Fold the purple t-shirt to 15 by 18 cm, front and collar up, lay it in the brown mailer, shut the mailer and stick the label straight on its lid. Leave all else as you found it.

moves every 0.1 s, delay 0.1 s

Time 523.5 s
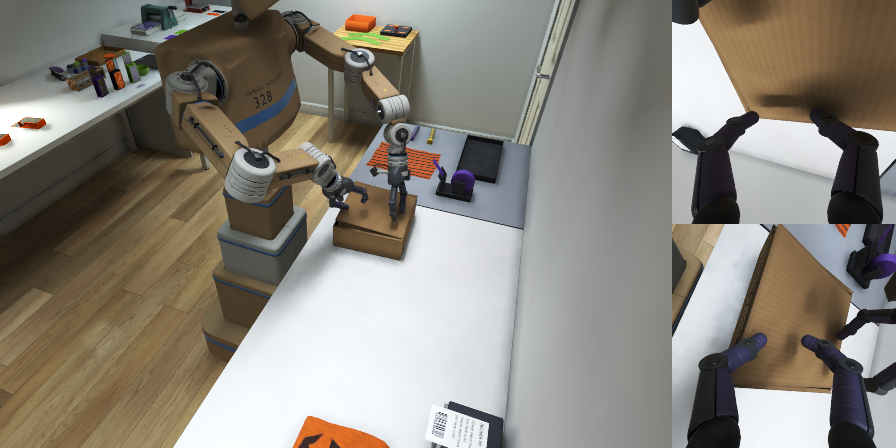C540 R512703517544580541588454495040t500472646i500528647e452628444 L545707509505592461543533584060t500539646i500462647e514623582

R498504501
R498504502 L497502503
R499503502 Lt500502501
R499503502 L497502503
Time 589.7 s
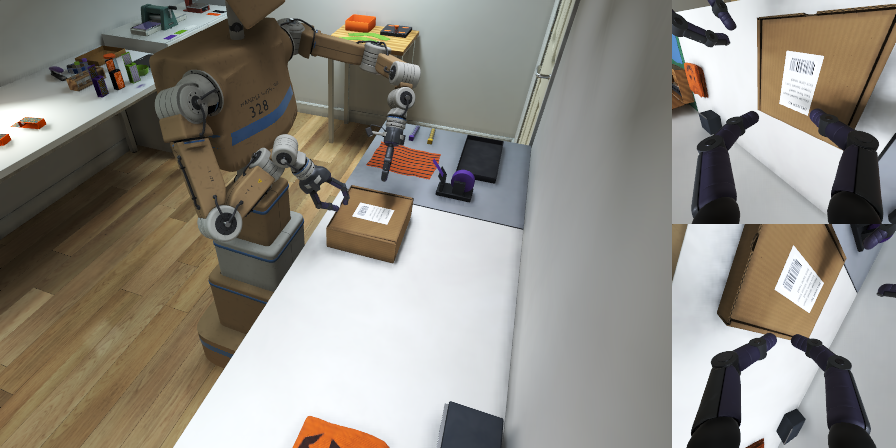C540 R501693502561579507578439509016t500483646i500516647e424677463 L535687529480581445514558580060t500539646i500462647e530628618

R499496493500500499500t500477500i500523500 L499496506501501498500t500524500i500476500
R499496491499501498500t500467500i500534500 L499495508501500498500t500533500i500466500
R499496490499501498500t500462499i500538499 L498495509501500498500t500524500
R499495489499501498500t500464499i500535500 L499494510t500511500
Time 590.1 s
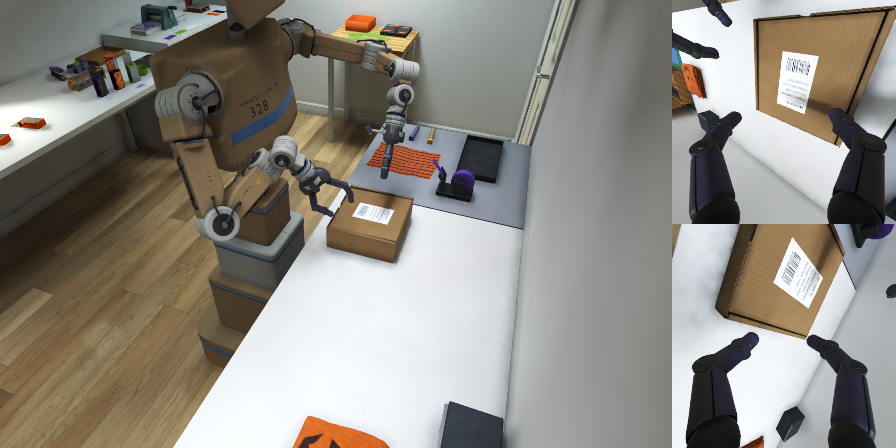C540 R501692499562578506578437509069t500456647i500541648e423677462 L535686532482582446516556581116t500567647i500434648e530628619

R499495489499501498500t500479500 L499494511501500498500t500504500
R499495487499502497500t500489500i500515499 L499494511502500498500t500503500
R499495486499502497500 L498494511502501498500t500502500
R499495485499502497500t500497499 L498493512502501498500t500499500e501491508
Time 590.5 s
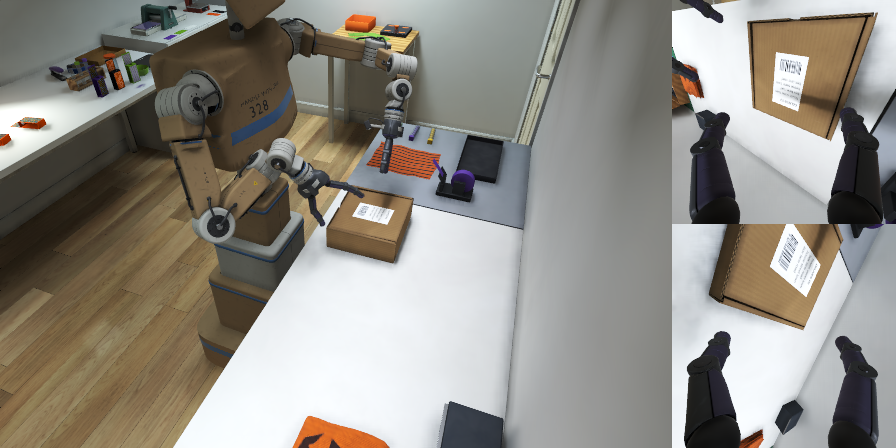C540 R501691494565576504575435508126t500427647i500572647e420678462 L535684536484584448518554582126t500576646i500426647e530626623

R499495484499501497500 L499493513502501498500t500499500e501488510
R500494484499502497500t500499500 L499492514502500497500e501488511
R500494484499502497500 L498493514502500497500e501491509
R500494482499502497500t500501500 L499492514502501498500e500492509
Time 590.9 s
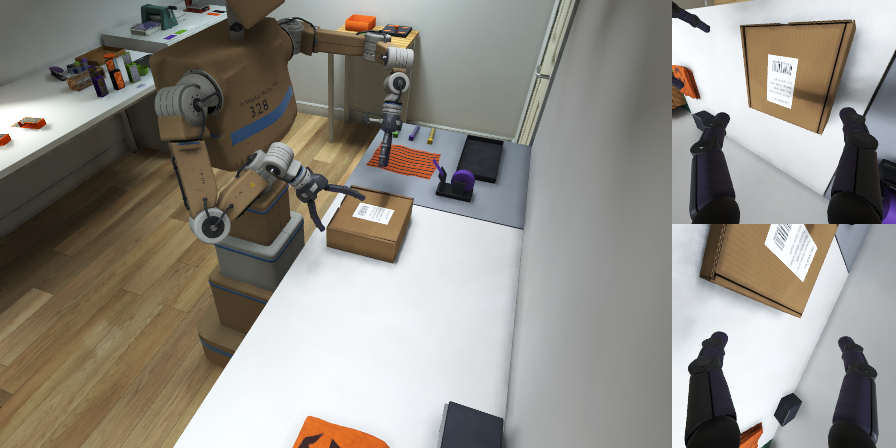C540 R501689487568573502573432507126t500425646i500574647e417679463 L535681542487586450520551583126t500575646i500426647e531622627

R500494482499502497500e496508518 L499492514502501498500e500489509
R500494482499502497500e496509523 L499492514502501497500e500486510
R499494482499502497500e497509525 L498492515502501497500e500488510
R499494482499502497500e500507524 L498492514502501498500
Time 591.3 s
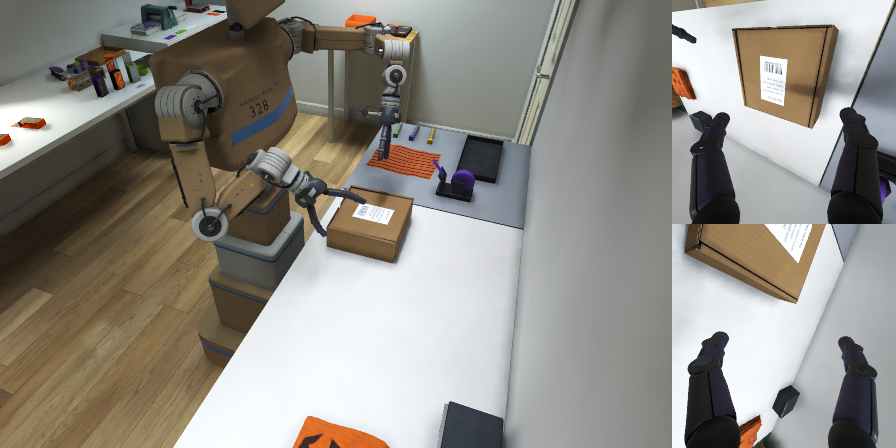C540 R502687479571570500570429506126t500426646i500574647e415682470 L535679547490588453523548584126t500575646i500426647e531618632

R500494481498502497500e503506525 L499492515502500497500
R500495482498502497500e506505525 L499493514502500497500e499490509
R500495482499502497500e508503526 L499492515502501497500e498486509
R500494482499502497500e511502524 L498492514502501498500e498488508
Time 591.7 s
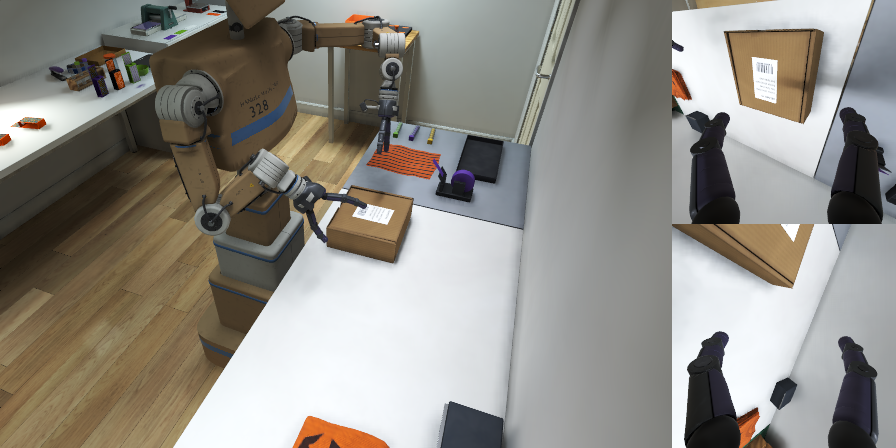C540 R502685471574567498567426506126t500426646i500574647e415684480 L535676554493589455525545586126t500575646i500426647e530614637

R500494482499502497500e513500523 L498492514502500498500
R500495483499502497500e513499521 L499493513502500498500
R500495483499502497500e514498519 L499493512502501497500e498491507
R499495484499502497500e513497512 L499493512502501497500e498489506
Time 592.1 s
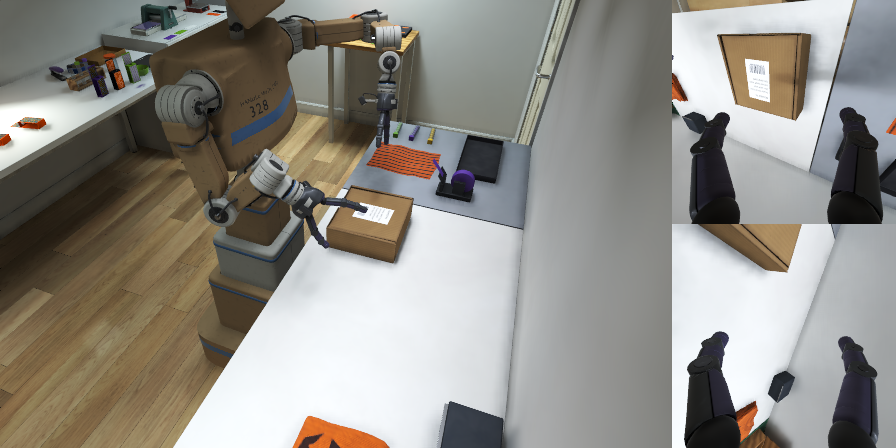C540 R503683464577564496564423505126t500426646i500574647e420685490 L535673559496590458527542587126t500575646i500426647e529610641

R499495485499502498500e512496506 L498493511502501498500e497489506
R500494486499502498500 L498494511502500498500
R500495487499502498500 L498495510502500498500
R499496487499501498500e513496508 L499494509
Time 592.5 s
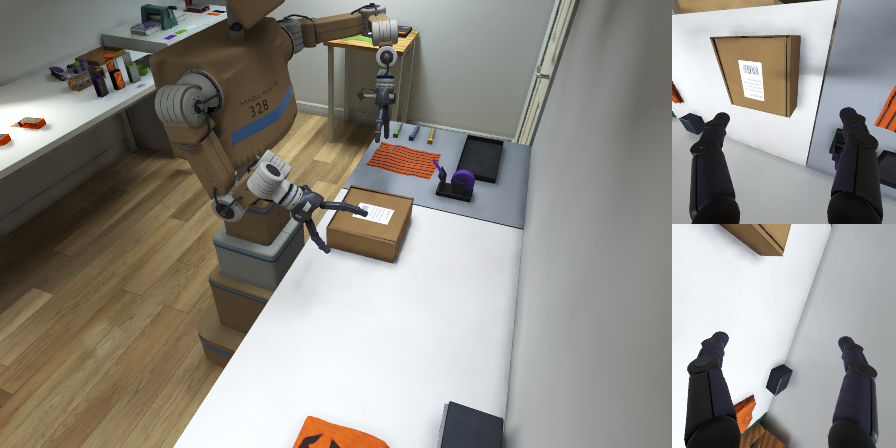C540 R503681458579561493561421504126t500426646i500574647e425683493 L535671564499592460529539587126t500575646i500426647e528606644

R499496488499501498500 L499494508501501499500e497491505
R499496490499501498500 L498495508501501498500
R499496491 L498495507
R499497494500501499500 L498497504501500499500
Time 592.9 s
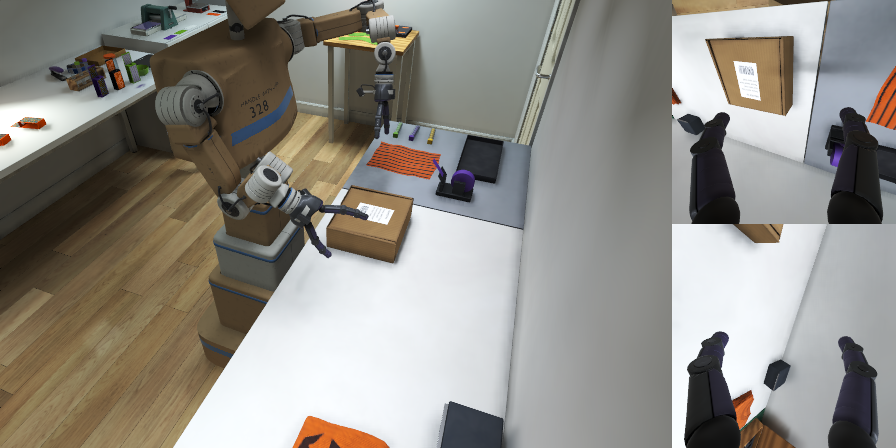C540 R503680453580559491559420505126t500426646i500574647e430683495 L535670568501592461531537588126t500575646i500426647e527603647

L499498501
hold
hold
hold
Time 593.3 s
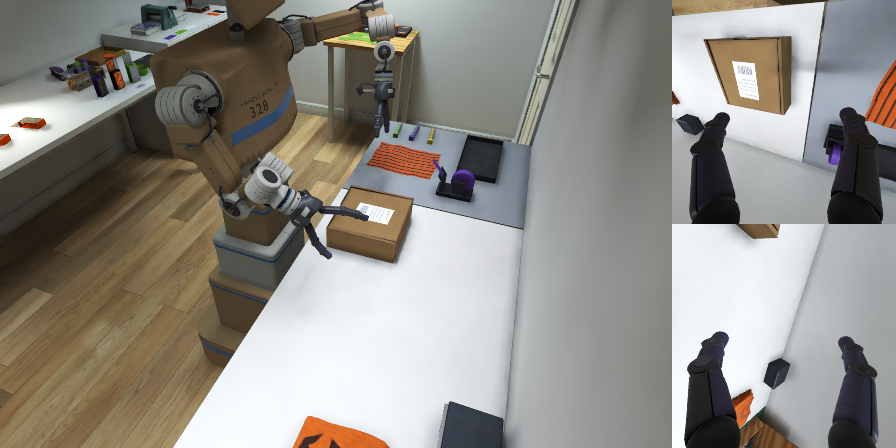C540 R503679452581558491559419504126t500426646i500574647e431682495 L535669569501592462531536588126t500575646i500426647e526603648

hold
hold
hold
hold
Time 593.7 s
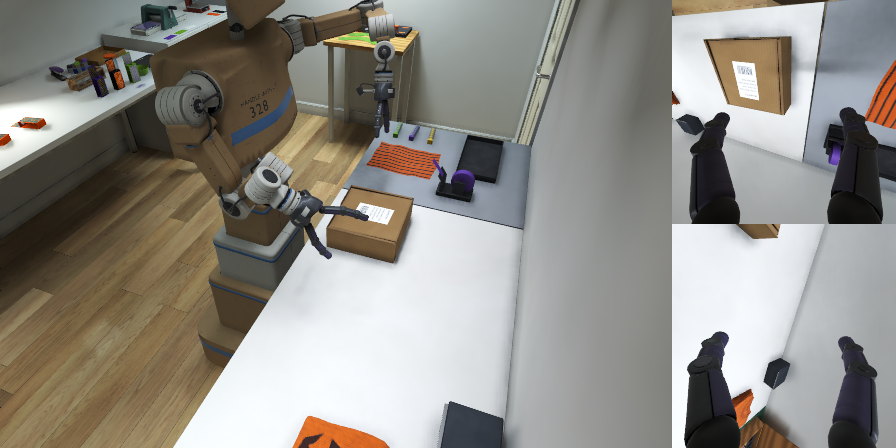C540 R503679452581558491559419504126t500426646i500574647e431682495 L535669569501592462531536588126t500575646i500426647e526603648

hold
hold
hold
hold
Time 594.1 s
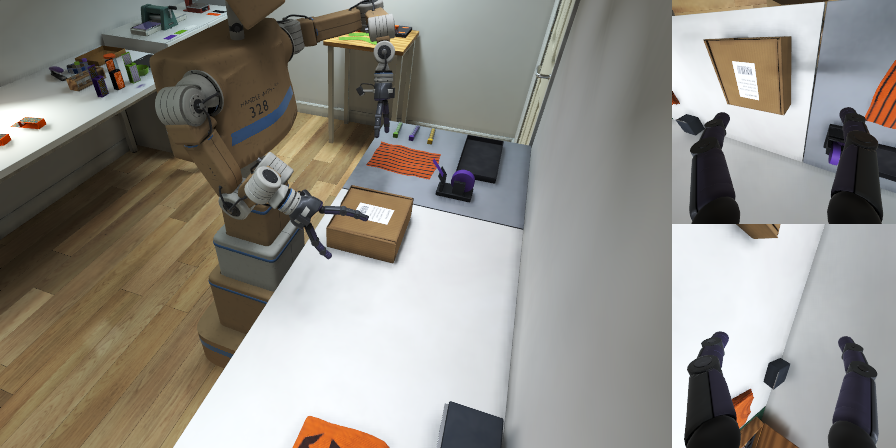C540 R503679452581558491559419504126t500426646i500574647e431682495 L535669569501592462531536588126t500575646i500426647e526603648

done
